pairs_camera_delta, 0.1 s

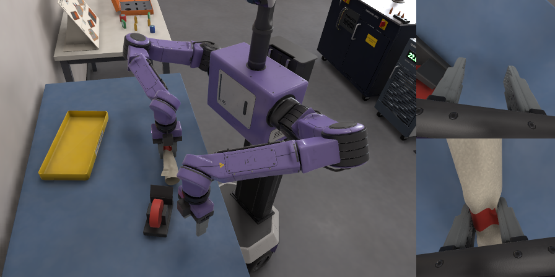R -140 51 1083, -5 73 68, 98 -11 19, 34. L -37 229 855, -6 73 68, 57 58 -58, 56. Base. Camera 844, 5 -73 -68

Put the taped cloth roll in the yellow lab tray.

R: position x=-58 y=-24 z=-2 rotation rx=-0.1 ry=+1.1 rz=+1.0 grip=-5 | L: position x=+0 y=+0 z=+0 | base forward=+0 left=+0 turn_left=+0.0
